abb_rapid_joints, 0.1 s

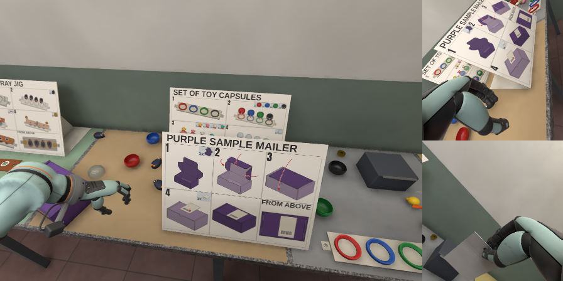R joints 50 122 -79 132 -15 -43 147, 430 -476 1055, 59 -10 -80, 79 -14 60, 0, tips 13 34 103, 17 43 105, 4 43 104. L joints -5 57 8 131 93 -82 14, 357 301 933, 3 -2 -100, -77 64 -4, 33, tips 13 -17 105, 18 -62 105, 3 -62 105. Torso joints 272. Base. Camera 128 9 1406, 73 13 -67, 15 -99 -2
T_ROB_R: MoveAbsJ [50.2,122.4,-78.9,132.0,-14.8,-43.3,147.2], vmax, fine, tool0;
T_ROB_R: g_MoveTo 0.0;
T_ROB_R: Set_thumb [12.7,33.8,103.5];
T_ROB_R: Set_index [17.3,43.0,104.7];
T_ROB_R: Set_middle [4.0,42.9,104.0];
T_ROB_L: MoveAbsJ [-4.5,57.2,8.3,131.3,93.0,-82.4,13.7], vmax, fine, tool0;
T_ROB_L: g_MoveTo 32.7;
T_ROB_L: Set_thumb [12.6,-16.6,104.7];
T_ROB_L: Set_index [17.7,-61.8,105.2];
T_ROB_L: Set_middle [3.3,-62.0,105.2];
Set_torso [272.4];
Set_base [0.0,0.0,0.0];

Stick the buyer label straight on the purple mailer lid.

T_ROB_R: MoveAbsJ [50.2,122.3,-78.8,132.0,-14.6,-43.4,147.0], vmax, fine, tool0;
T_ROB_R: Set_thumb [13.0,39.5,101.6];
T_ROB_R: Set_index [17.1,38.9,103.1];
T_ROB_R: Set_middle [4.0,39.7,102.3];
T_ROB_L: MoveAbsJ [-4.6,57.2,8.3,131.2,93.0,-82.3,13.6], vmax, fine, tool0;
T_ROB_L: g_MoveTo 32.6;
T_ROB_L: Set_thumb [12.5,-16.7,104.7];
T_ROB_L: Set_index [17.6,-61.8,105.3];
T_ROB_L: Set_middle [3.3,-61.9,105.3];
Set_base [-7.4,30.3,-0.7];
